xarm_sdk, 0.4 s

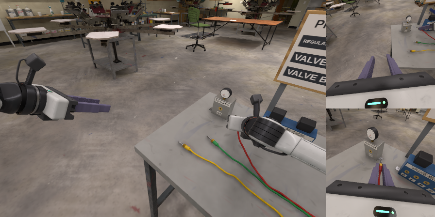R 648 -270 79, 81 -16 -56, -19 -98 0, 13. L 536 241 209, 71 -41 -57, -50 -87 0, 45. Base. Camera 157 7 491, 80 6 -60, 7 -100 0
right.set_servo_cartesian([648.1, -270.4, 78.9, 179.8, -56.0, -10.8])
right.set_gripper_position(86)
left.set_servo_cartesian([535.9, 241.1, 209.3, -179.9, -55.0, -30.0])
left.set_gripper_position(298)
base.move(0.0, 0.0, 0.0)

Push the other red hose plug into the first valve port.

right.set_servo_cartesian([590.4, -295.8, 76.8, 180.1, -55.5, -27.9])
right.set_gripper_position(0)
left.set_servo_cartesian([535.8, 241.0, 209.8, -179.9, -55.0, -30.0])
